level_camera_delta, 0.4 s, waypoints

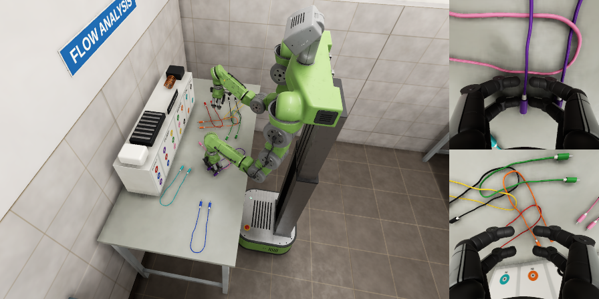R -36 1137 1293, 0 100 0, -33 0 -95, 26, tips 18 -21 130, 18 21 130, -18 21 130, -18 -21 130. L -69 1287 901, 0 100 0, 67 0 -74, 12, tips 18 14 130, 18 -14 130, -18 -14 130, -18 14 130. Base. Camera 1284, 0 78 63, 100 0 0

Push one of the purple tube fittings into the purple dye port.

R500500500500500500501t500500500i500500500m500500500r500500500 L500500500500500500488t500496500i500507500m500500501r500500501 B500500500
